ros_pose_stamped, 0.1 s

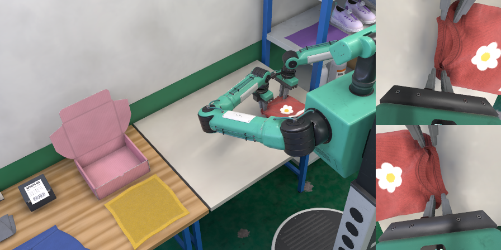R 579 -131 860, 0 14 -99, 100 9 2, 16. L 568 2 859, 2 -13 -99, -100 -9 0, 14. Base. Camera -656 995 2243, 66 -31 -69, -50 -86 -9
right_pose: {position: {x: 0.5789, y: -0.1306, z: 0.8603}, orientation: {x: -0.672, y: -0.737, z: -0.053, w: 0.047}}
right_gripper: {position: 0.0158}
left_pose: {position: {x: 0.5684, y: 0.0017, z: 0.8591}, orientation: {x: 0.736, y: -0.673, z: 0.052, w: 0.044}}
left_gripper: {position: 0.0138}
base: {forward: 0.0000, left: 0.0000, turn_left: 0.000}

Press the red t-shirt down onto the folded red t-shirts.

right_pose: {position: {x: 0.5765, y: -0.1305, z: 0.8516}, orientation: {x: -0.672, y: -0.737, z: -0.052, w: 0.049}}
right_gripper: {position: 0.0164}
left_pose: {position: {x: 0.5649, y: 0.0003, z: 0.8484}, orientation: {x: 0.736, y: -0.673, z: 0.050, w: 0.046}}
left_gripper: {position: 0.0155}
base: {forward: -0.0001, left: -0.0001, turn_left: 0.000}
